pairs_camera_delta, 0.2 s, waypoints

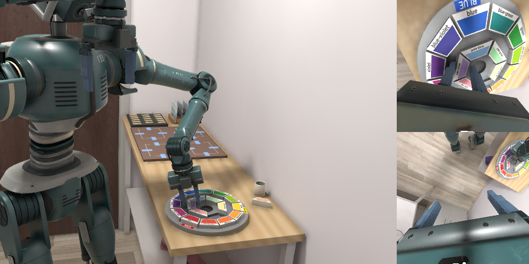R -191 -109 855, -7 95 32, 57 -22 79, 110. L -22 238 1328, 21 92 32, 98 -21 -2, 35. Base. Camera 683, 7 -95 -32

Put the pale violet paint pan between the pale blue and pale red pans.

R: position x=+1 y=+0 z=+0 | L: position x=+0 y=+1 z=+2 rotation rx=+0.3 ry=+0.0 rz=-0.3 grip=+8 | base forward=+0 left=+0 turn_left=+0.0
